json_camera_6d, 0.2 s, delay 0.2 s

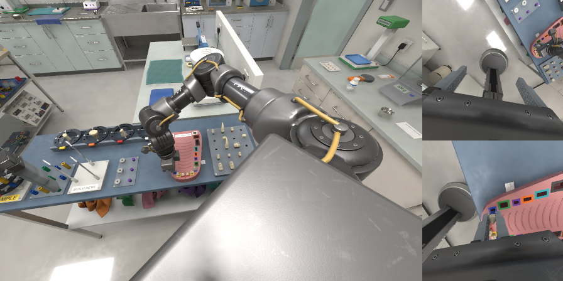R -173 124 718, 0 62 79, -15 -78 61, 15. L -310 108 238, 0 62 78, 69 -57 45, 110. Base. Head -47 52. Camera 717, 0 -62 -78
{"right": {"position": [-0.173, 0.124, 0.718], "rotation": [-0.989, 0.117, -0.092, -0.149, -0.777, 0.612], "gripper": 0.015}, "left": {"position": [-0.310, 0.108, 0.238], "rotation": [-0.727, -0.538, 0.426, 0.686, -0.571, 0.451], "gripper": 0.110}, "base": [0.000, 0.000, 0.000], "head": [-0.813, 0.901]}

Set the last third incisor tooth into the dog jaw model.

{"right": {"position": [-0.173, 0.135, 0.732], "rotation": [-0.989, 0.117, -0.092, -0.149, -0.777, 0.612], "gripper": 0.000}, "left": {"position": [-0.310, 0.108, 0.238], "rotation": [-0.728, -0.538, 0.426, 0.686, -0.571, 0.452], "gripper": 0.110}, "base": [0.000, 0.000, 0.000], "head": [-0.813, 0.901]}
